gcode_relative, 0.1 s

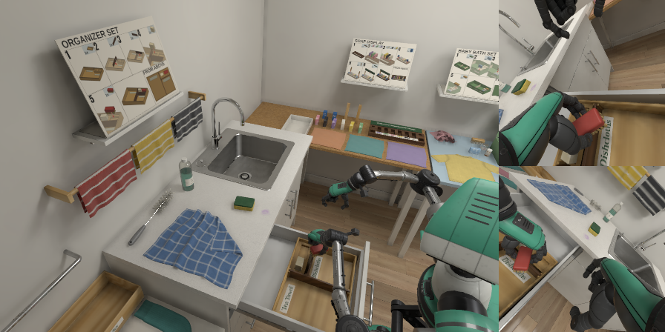R 505 -281 226, 0 1 -100, 98 19 0, 39, tips 15 9 116, 15 84 117, 6 43 74, -10 40 66, -22 39 59. L 521 -116 114, -1 1 -100, -65 76 1, 32, tips 15 -23 124, 24 -70 125, 6 -70 125, -10 -43 56, -22 -41 51. Base. Camera 486 764 1164, 31 -74 -59, -92 -40 1

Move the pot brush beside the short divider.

T1 G91 G1 X0.0 Y0.0 Z0.0 A0.0 B0.0 C0.0 S40.0
T2 G91 G1 X5.5 Y-0.5 Z0.3 A0.1 B-0.1 C4.3 S17.1
